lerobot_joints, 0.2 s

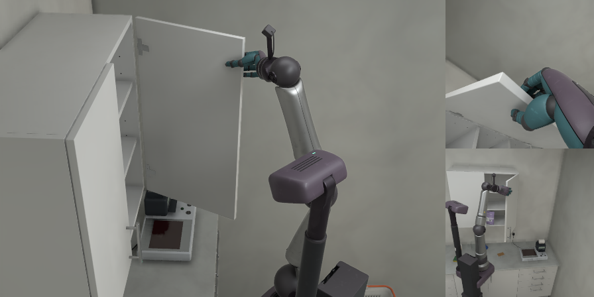R joints -45 -6 -29 28 -41 88 96, 384 -71 1856, 93 22 -30, 20 -98 -9, 12, tips 13 32 124, 21 58 124, 5 60 124, -12 60 123, -28 61 110. Torso joints 827. Camera -453 1007 2428, 53 -66 -54, -77 -64 3
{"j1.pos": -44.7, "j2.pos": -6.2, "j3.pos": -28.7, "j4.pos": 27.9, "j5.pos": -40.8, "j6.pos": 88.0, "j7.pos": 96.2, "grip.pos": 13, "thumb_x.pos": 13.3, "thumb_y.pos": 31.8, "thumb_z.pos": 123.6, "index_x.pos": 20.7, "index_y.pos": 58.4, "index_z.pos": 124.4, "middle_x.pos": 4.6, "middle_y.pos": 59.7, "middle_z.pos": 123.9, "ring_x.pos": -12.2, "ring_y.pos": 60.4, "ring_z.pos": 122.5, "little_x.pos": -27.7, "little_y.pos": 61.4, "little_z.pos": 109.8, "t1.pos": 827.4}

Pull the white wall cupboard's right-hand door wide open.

{"j1.pos": -56.6, "j2.pos": -8.8, "j3.pos": -57.0, "j4.pos": 29.0, "j5.pos": -19.8, "j6.pos": 80.0, "j7.pos": 87.5, "grip.pos": 0, "thumb_x.pos": 19.3, "thumb_y.pos": 42.2, "thumb_z.pos": 120.6, "index_x.pos": 20.7, "index_y.pos": 58.4, "index_z.pos": 124.3, "middle_x.pos": 4.6, "middle_y.pos": 56.7, "middle_z.pos": 122.6, "ring_x.pos": -11.7, "ring_y.pos": 54.4, "ring_z.pos": 120.2, "little_x.pos": -27.8, "little_y.pos": 58.2, "little_z.pos": 108.8, "t1.pos": 827.4}
